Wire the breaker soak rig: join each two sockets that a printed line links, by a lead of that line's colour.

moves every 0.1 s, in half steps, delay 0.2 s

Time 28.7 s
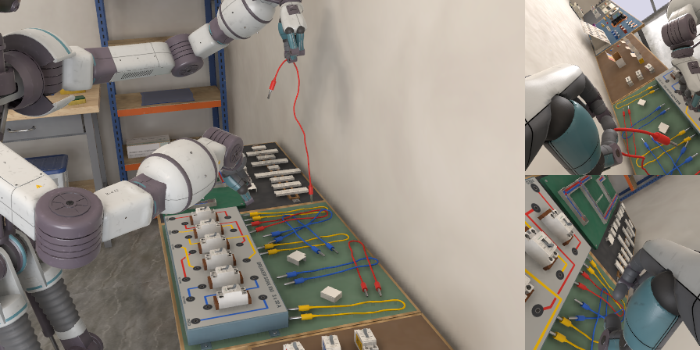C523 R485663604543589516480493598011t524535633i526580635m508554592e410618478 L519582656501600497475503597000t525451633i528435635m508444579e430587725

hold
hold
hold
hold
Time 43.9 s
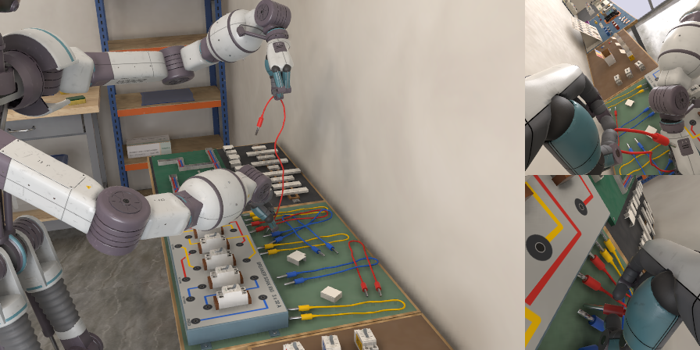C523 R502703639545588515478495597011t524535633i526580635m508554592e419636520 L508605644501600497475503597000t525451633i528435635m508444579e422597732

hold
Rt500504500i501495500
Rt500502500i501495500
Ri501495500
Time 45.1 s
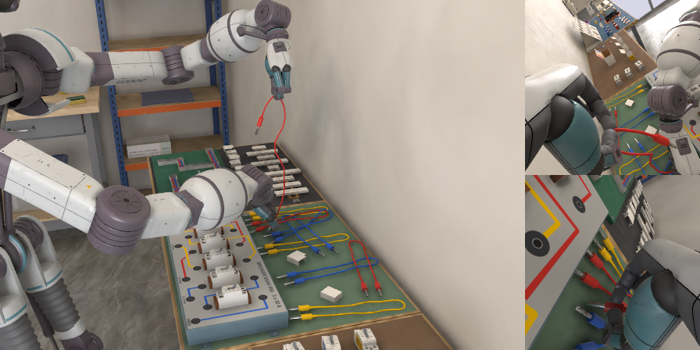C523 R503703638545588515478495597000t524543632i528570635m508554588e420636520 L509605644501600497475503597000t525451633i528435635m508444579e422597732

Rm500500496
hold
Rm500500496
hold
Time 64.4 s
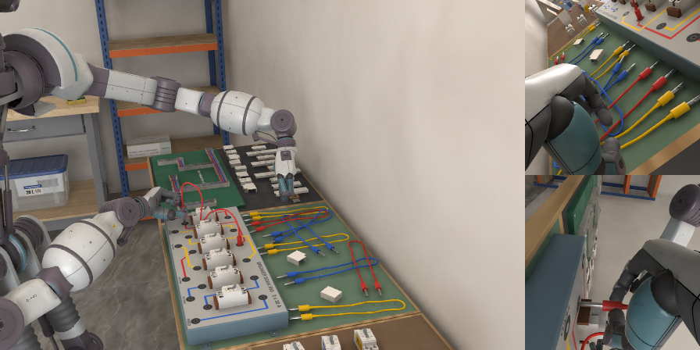C523 R436688640586539532476475594000t522544632i528570635m509555579e348686497 L511698676500600497489503599009t524463634i526421635m509446593e408622735

R500510500
hold
hold
R500500500
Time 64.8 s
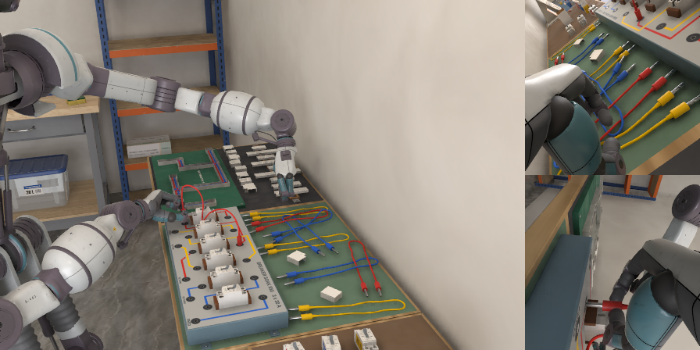C523 R436690640586539533476475594000t522544632i528570635m509555579e347686498 L511698676500600497489503599009t524463634i526421635m509446593e408622735

hold
R500502500
R500508500499500508500
R500514500497500514500
R502522500497500510500
R500530500
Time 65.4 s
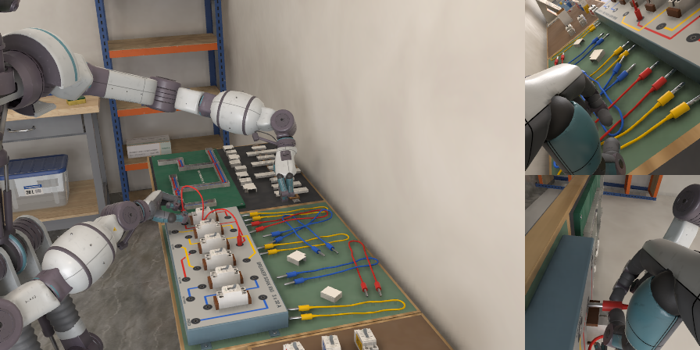C523 R436691640585542532477475594000t521544632i528570635m509555579e349686497 L511698676500600497489503599009t524463634i526421635m509446593e408622735

R498530500
R498534498
R500528500
R498522500
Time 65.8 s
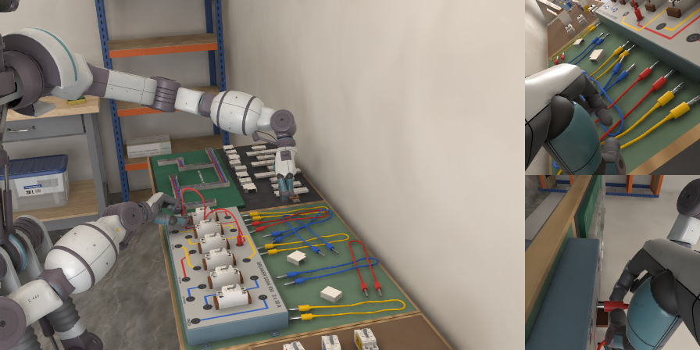C523 R436696640583545532478475594000t520545631i528570635m509555579e349686498 L511698675500600497489503599009t524463634i526421635m509446593e408622735

hold
hold
R500512500
R498504500
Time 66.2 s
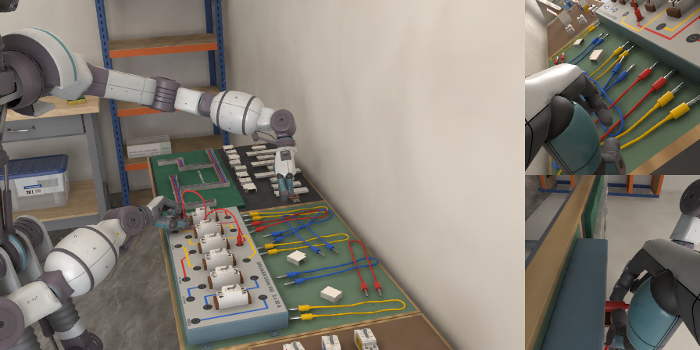C523 R436697640583545532477474594000t519545631i528571635m509555579e348686498 L511698675500600497489503599009t524463634i526421635m509446593e408622735

R498502500
hold
hold
hold
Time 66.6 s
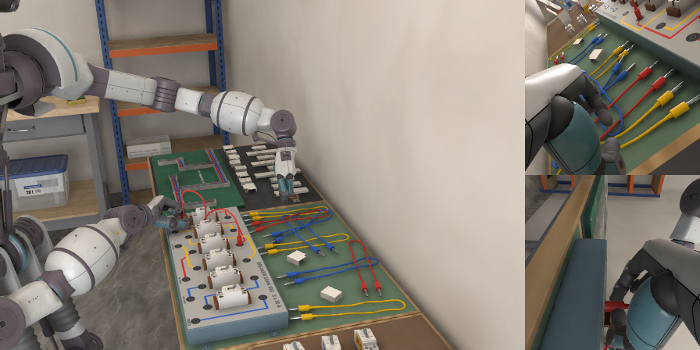C523 R436697640583546532478475594000t520545631i528570635m509555579e349686497 L511698676500600497489503599009t524463634i526421635m509446593e408622735

R498502498t505516493i502483491 L490522501500496500500
Rt502505498i501494497 L480544502500494500500
R496502498t500499500i499500500 L478552504500494500500
R494500499 L484544504500494498500
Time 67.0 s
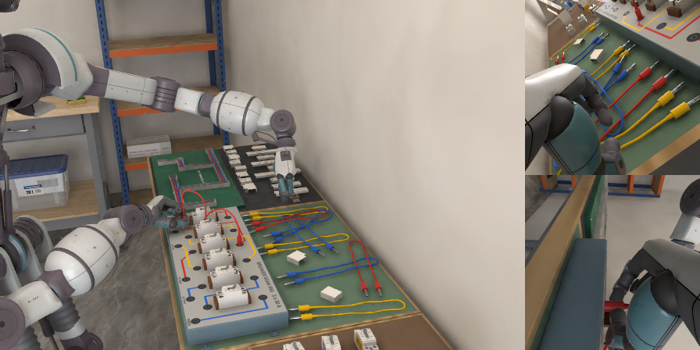C523 R436696640583545532478475594000t520545632i530571636m509555579e349686497 L510701676500600497487503599009t524463633i526421635m509446593e406623736

R492484499t500499499i499500499 L492536501
R488464497i500500499 L496526498
R477438494500500502500t500498499i500502499 L500512498
R469420491498500504500t501493501i499508500m500499504
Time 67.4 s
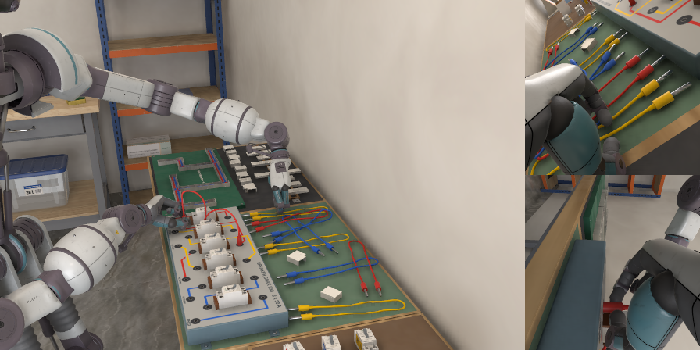C523 R435694640583545532478475594001t520542632i528572636m509555579e348686497 L507710676501600496484504599009t524463634i526421635m509446593e404626736

R473406493493500511500t503493502m500500507
R481398496490498519500i498506500m500500507
R492392501487498527500t503498501m500500508 L500502502
R500392502485496532500m500500507
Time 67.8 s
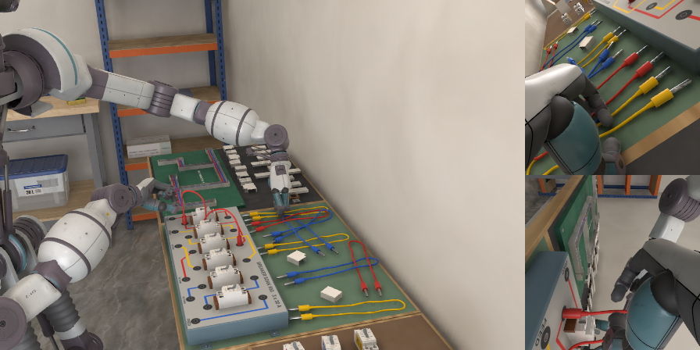C523 R428676638581551531478477595010t522537633i527579635m509555584e357682496 L507711676501600497484504599009t524463634i526421635m509446593e404626736

R506394499483496532500
R510404497483496532500
R508440499490498521500m500500501
hold
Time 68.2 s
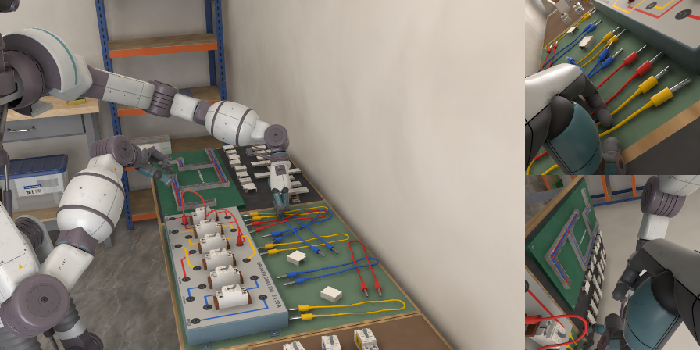C523 R428654638567570526480484597012t524536633i526581635m509555592e385670503 L507711676501600497484504599009t524463634i526421635m509446593e404626736

R500498500
hold
hold
hold
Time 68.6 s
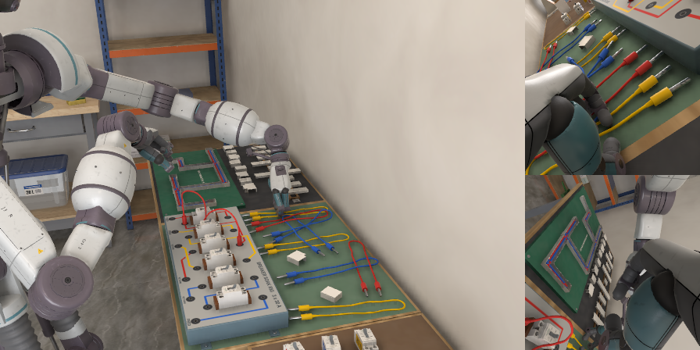C523 R428649637562575524481485597012t524535633i526581635m509554593e388667504 L507711676501600497484504599009t524463633i526421635m509446593e404626736

L500502500
L500502500
L500504500
L500504500
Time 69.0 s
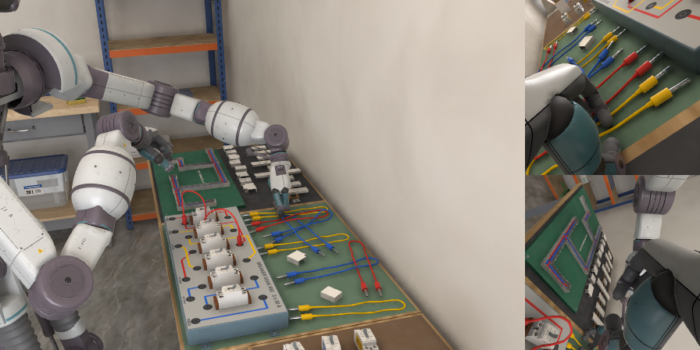C523 R428650638562575524481485597012t524535633i526581635m509554593e388667504 L507711676501600497484504599009t524463633i526421635m509446593e404626736

L500504500
hold
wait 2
R529470485491498513500 Lt500498500i500503500
R555442468484496526500 Lt500496500i500505500
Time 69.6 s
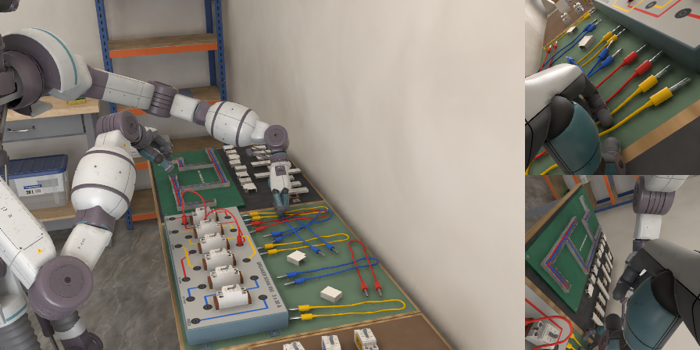C523 R428650637562575524481485597012t524535633i526581635m509554593e388667504 L507712676501600497484504599009t524463633i526421635m509446593e404626735

R578446456485494530500e576420492 L502504500
R587472447487496527500 Lt500496500i500505500
R591488443492498517500 Li500505500
R589494441497498506500 Lt500497500
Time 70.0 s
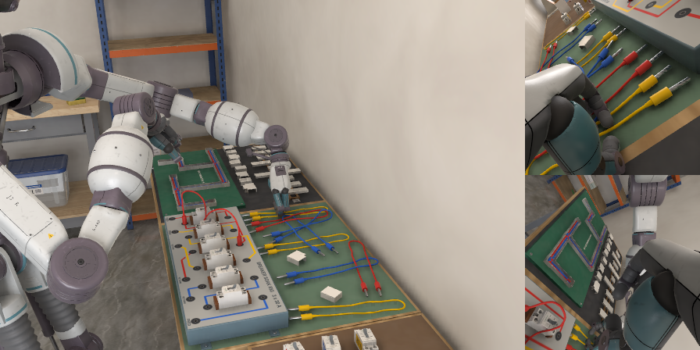C523 R440641630548586518480491598012t524535633i526581635m509554593e402653502 L507712676501600496484504599004t524460633i527425635m509446593e404626736

R587500441498500502500 Lt500497500i500505500
R589500441 Lt501496500i501505500
R589500443
R587504443500500500500 Lt500496500i500505500
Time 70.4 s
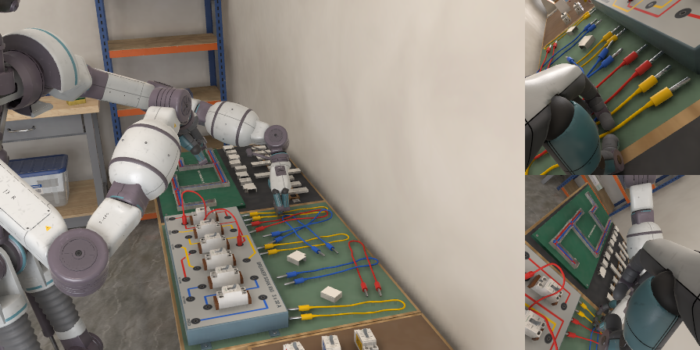C523 R459640617543589516480492598012t524535633i526581635m509554593e404646495 L507712676501600497484503599000t524457633i527430635m509446593e405626735

R585506443 Lt500496500i500504500
R583516446e501492492 Lt500496500i500504500
R568542455 Lt500495500i501504499
R545566469498500500500
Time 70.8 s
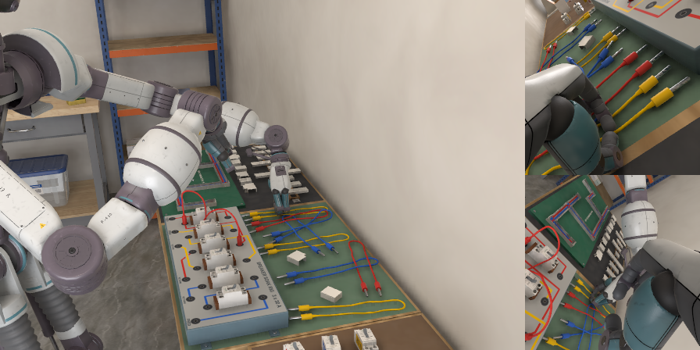C523 R478641604543589516480492598012t524535633i526581635m509554593e404643491 L507712676501600496484504599000t524453634i528434635m509446593e405626735

R523568486 Lt500499499i500501500
R508554497 Lt501491495i501509495m500500498
R500532502 Lt502483489i503517489m500501496
Lt504477485i505522485
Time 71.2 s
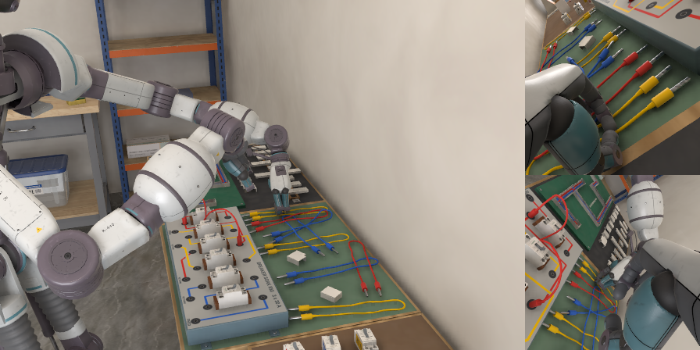C523 R487653598542589516479493598012t524535633i526581635m509554593e401647491 L507712676501600497484504599000t524452634i528434636m509445593e405626735

Lm500500496
Lm500500496
R500502500 Lm500500496
L498496502m500500496
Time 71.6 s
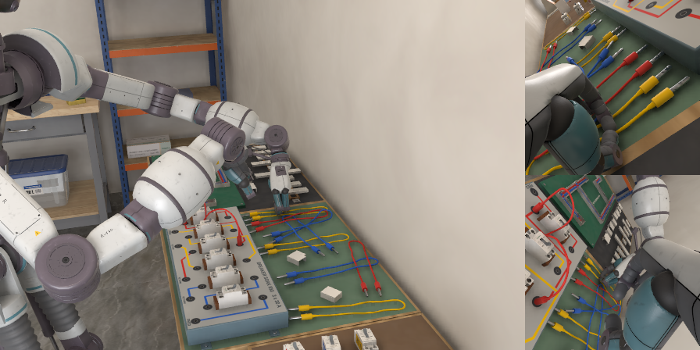C523 R487656598543589515480493598012t524535633i526581635m509554593e401648491 L507712676501600496484504599000t524452634i528436635m509446588e405626735

L498482502m500500496
L500458500t504476485m500500496
L500434498m500500496
R498500500 L498418498m500499497
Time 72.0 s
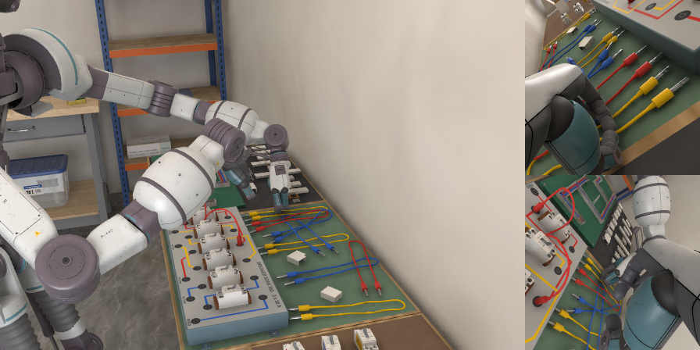C523 R487656598543589515480493598012t524535633i526581635m509554593e401648491 L507709676501600497484503599000t524452634i528436636m509446583e404624737

L496406498i505521484m500499498
L491402495498498502500m500499498e492454523
L491402495498496502500m500499499e490452523
L492402497
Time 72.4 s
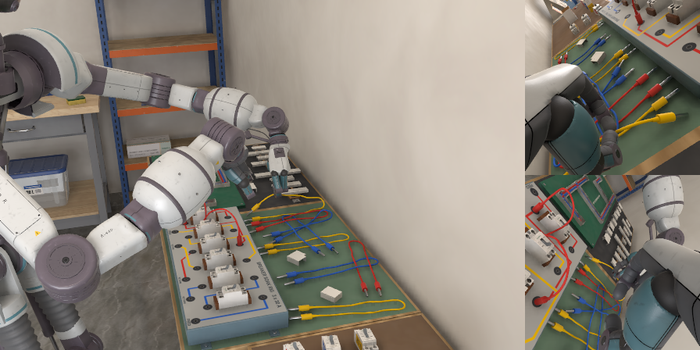C523 R487656598543589515480493598012t524535633i526581635m509554593e400648491 L506690676501600497483503599000t524452634i528436636m509445579e402616742

L490404497500496502500
L491402495
L491400495500496500500
L491402495498496500500
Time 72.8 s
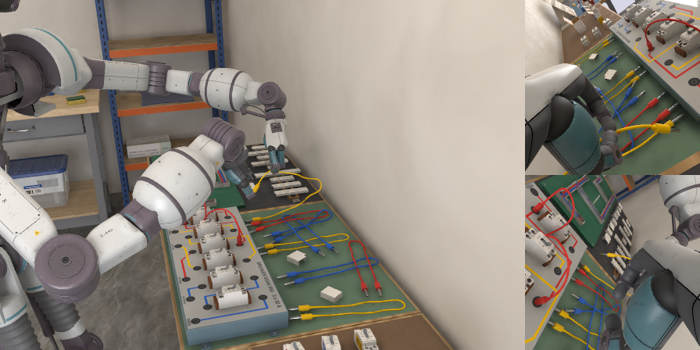C523 R487656598543589515480493598012t524535633i526581635m509554593e400648491 L504669675501600497480503598000t524452634i528436636m509444578e400607746

L491400495498496502500
L489402493500496502500e497466508
L487402491500496500500
L483402490
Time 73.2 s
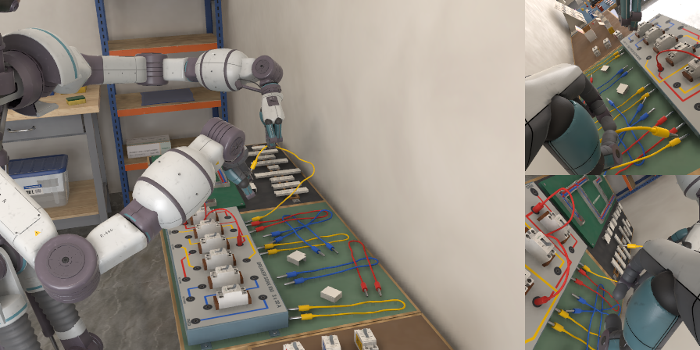C523 R487656598543589515480493598012t524535633i526581635m509554593e400648491 L502647674501600497477503597000t524452634i528436636m509444578e398600748

L478406484
L476406482
L476406480500498502500
L476406480
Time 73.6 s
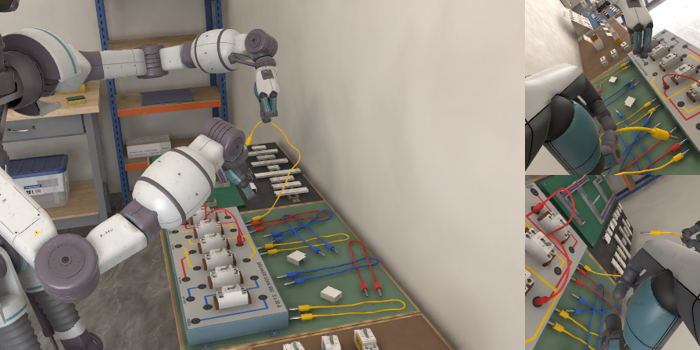C523 R487656598543589515480493598012t524535633i526581635m509554593e400648491 L498625671502600497476503597000t524452634i528436636m509444578e398594750

L474406480
L478410476
L483422470e529488485
L490438459
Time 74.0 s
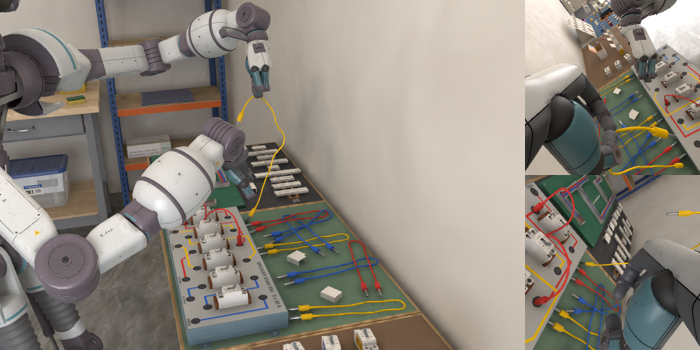C523 R487656598543589515480493598012t524535633i526581635m509554593e400648491 L492604667501600497475503597000t524452634i528436636m509444578e401592748

L501456450
L510476443
L516492440
L518500440
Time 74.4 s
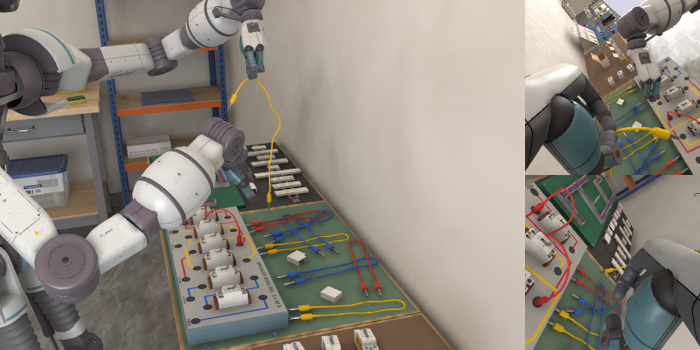C523 R487656598543589515480493598012t524535633i526581635m509554593e400648491 L491592657501600497475503597000t524452634i528436636m509444578e410592743

L518502440
L520502440
L520504440
L520508440e537504464
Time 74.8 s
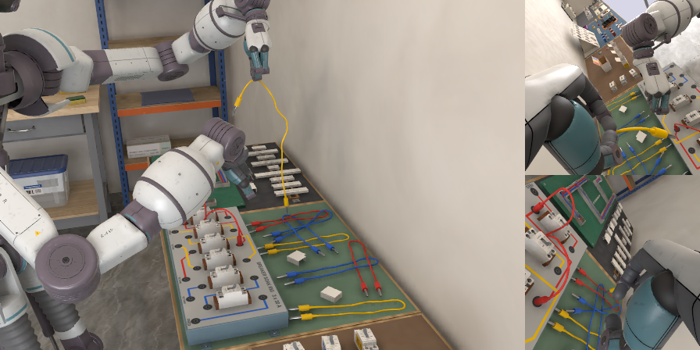C523 R487656598543589515480493598012t524535633i526581635m509554593e400648491 L495592644500600497475503597000t524452634i528436636m509444578e420595734

L522510442e535504464
R511506509 L525514449e533508467
R533522527 L530530461
R555534547 L536540476
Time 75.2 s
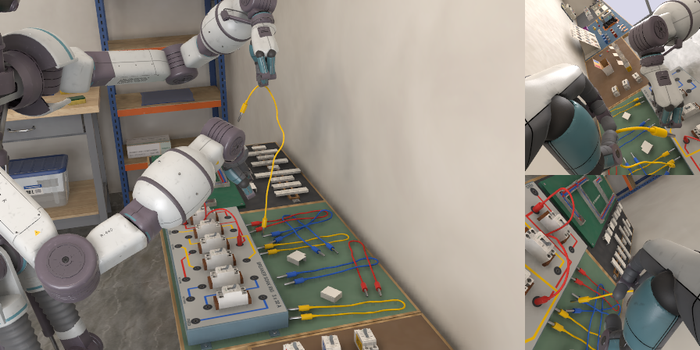C523 R487656598543589515480493598012t524535633i526581635m509554593e401648492 L499594631500600497475503597000t524452634i528436636m509444578e428596726

R568540558 L540542500
R571548563 L542544514
R571550563 L544540520
R566554558 L548534521
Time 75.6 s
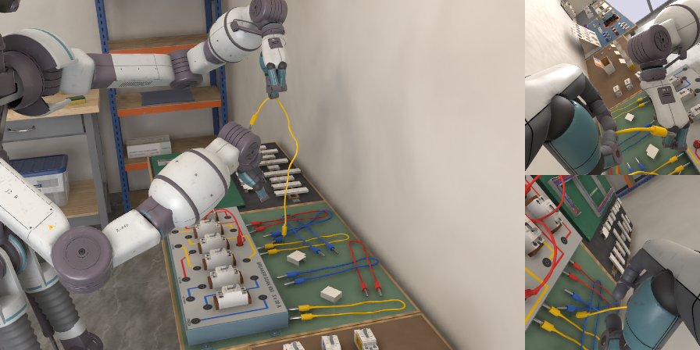C523 R500664608542589515480493598012t524535633i526581635m509554593e408647506 L507602627500600497475503597000t524452634i528436636m509444578e431600722

R559566550 L552528521
R544574536 L550526517
R522572518 L542520516
R504554504 L527510511
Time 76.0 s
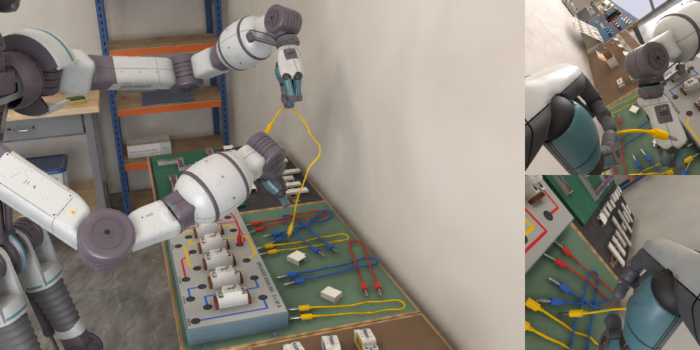C523 R514677620542589515480493598012t524535633i526581635m509554593e413647521 L518609632500600496475503597000t524452634i528436636m509444578e433602719

R496526498 L510502503
hold
hold
hold
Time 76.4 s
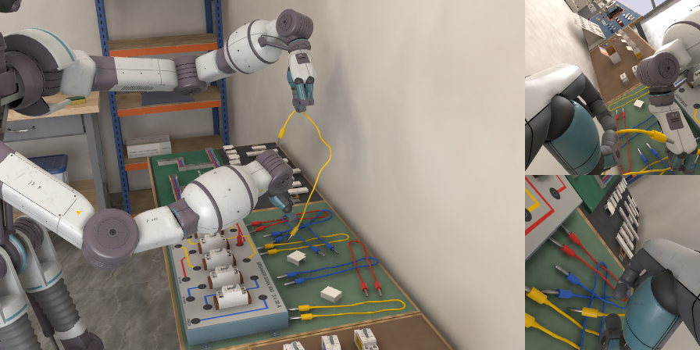C523 R515686621543589515480493598012t524535633i526581635m509554593e412649523 L523612634500600497475503597000t524452634i528436636m509444578e434602717

R502502502
hold
hold
hold
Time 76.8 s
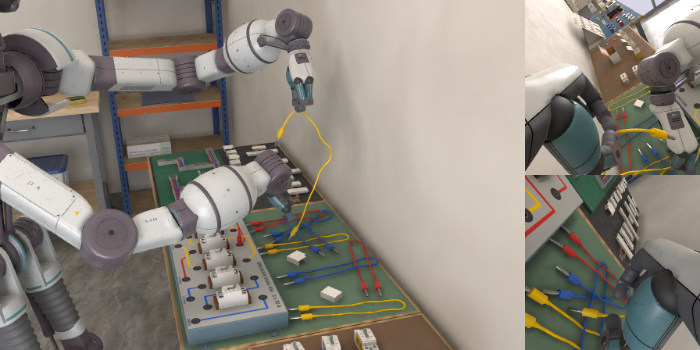C523 R515686621543589515480493598012t524535633i526581635m509554593e412649523 L523612634500600497475503597000t524452634i528436636m509444578e434602717

hold
hold
hold
hold
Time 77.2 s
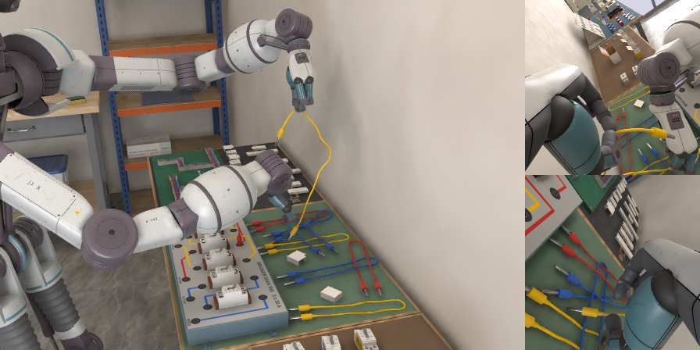C523 R515686621543589515480493598012t524535633i526581635m509554593e412649523 L523612634501600497475503597000t524452634i528436636m509444578e434602717

hold
hold
hold
hold
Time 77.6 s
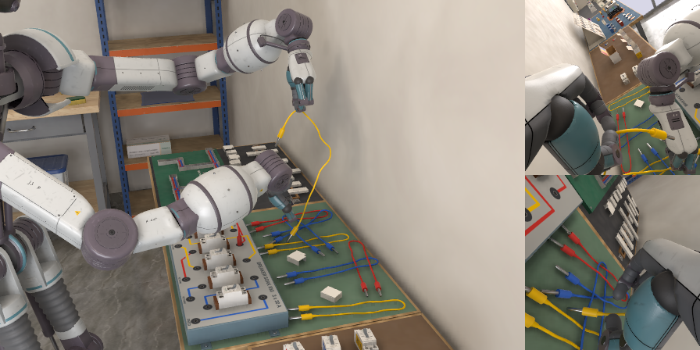C523 R515686621543589515480493598012t524535633i526581635m509554593e412649523 L523612634501600497475503597000t524452634i528436636m509444578e434602717

hold
R501516506500498502500
R503534512498498502500
R504550520496498502500
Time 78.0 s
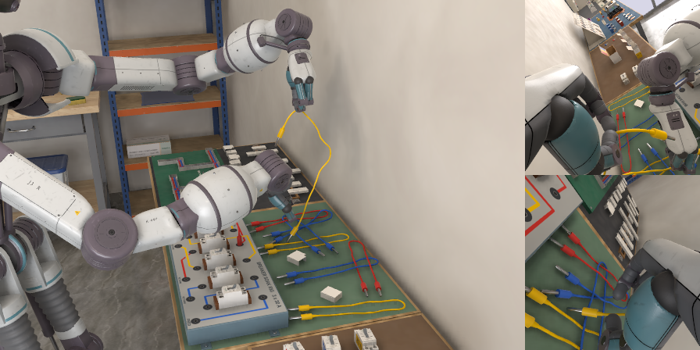C523 R515686621543589515480493598012t524535633i526581635m509554593e412649524 L523612634501600497475503597000t524452634i528436636m509444578e434602717

R506554521496498504500
R512552523e513486533
R520546518498498502500e521474526
R523530512e520474524
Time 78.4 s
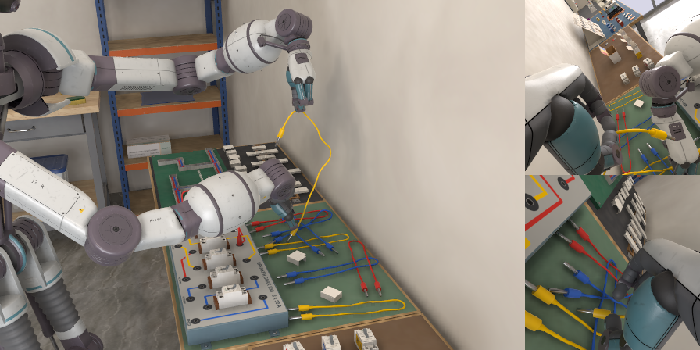C523 R517697625540591514479494597012t524535633i526581635m509554593e413649531 L523612634501600497475503597000t524452634i528436636m509444578e434602717

R519522506e514482521
R512508503e507488509
R504500502
hold
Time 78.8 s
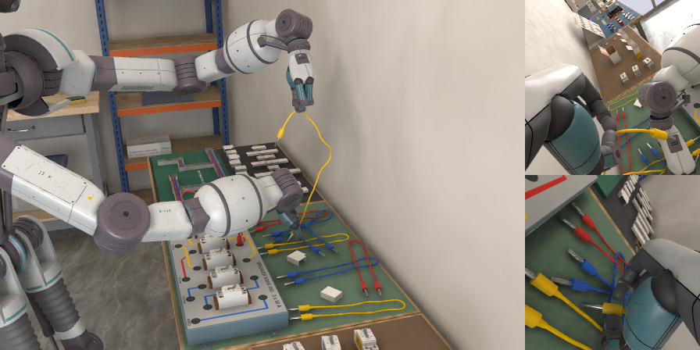C523 R521703627539591514478495597012t524535633i526581635m509554593e417644535 L523612634501600497475503597000t524452634i528436636m509444578e434602717

hold
hold
hold
hold
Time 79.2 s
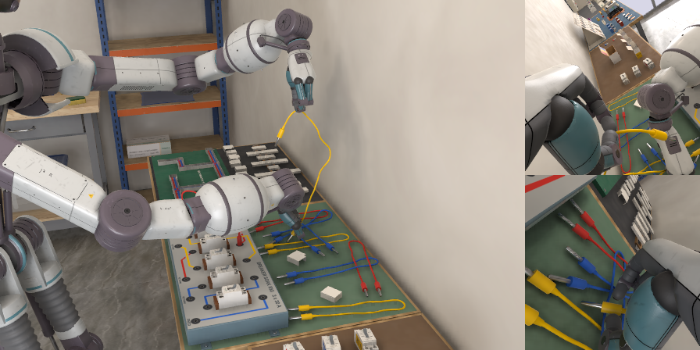C523 R521703627540591514478495597012t524535633i526581635m509554593e417644535 L523612634501600497475503597000t524452634i528436636m509444578e434602717

R502500498i500499500
R504500496500502498500t500504500i500496500e505492493
R504500498t500505500i500495500e505490491
Ri500495500e504496498
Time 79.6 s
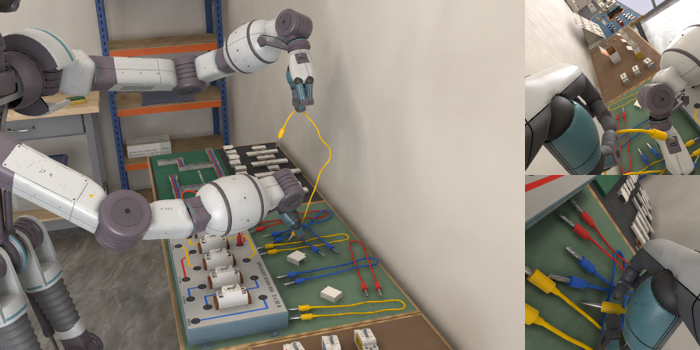C523 R522704627540591514478495597012t524535633i526580635m509554593e417644535 L523612634501600497475503597000t524452634i528436636m509444578e434602717

Ri500495500
Rt500502500i500495500
Rt500502500i501495500
Rt500503500i501495500
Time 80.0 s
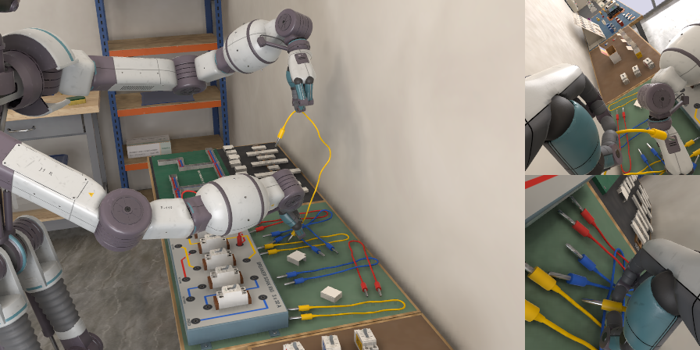C523 R522704627540591513479495598004t524540633i527574636m509554593e417643534 L523612634500600497475503597000t524452634i528436636m509444578e434602717

Rt501507497i502492496m500500499
Rt502516492i503484491m500499496
Rt504524487i505478485
Rm500500496
